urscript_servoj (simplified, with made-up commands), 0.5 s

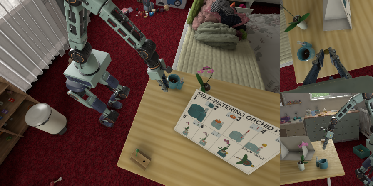R joints -10 16 -12 115 7 25 -6, 564 -6 142, 42 -1 -91, -1 -100 0, 21. Torso joints 286. Base. Camera 606 -459 852, -21 45 -87, 94 35 -5
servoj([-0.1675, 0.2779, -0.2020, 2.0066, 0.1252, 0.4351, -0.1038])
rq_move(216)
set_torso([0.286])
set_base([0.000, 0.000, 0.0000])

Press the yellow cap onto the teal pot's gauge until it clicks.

servoj([-0.2949, 0.3786, -0.1807, 1.7456, 0.0726, 0.5860, 0.0279])
rq_move(231)
set_base([0.000, 0.000, -0.0003])
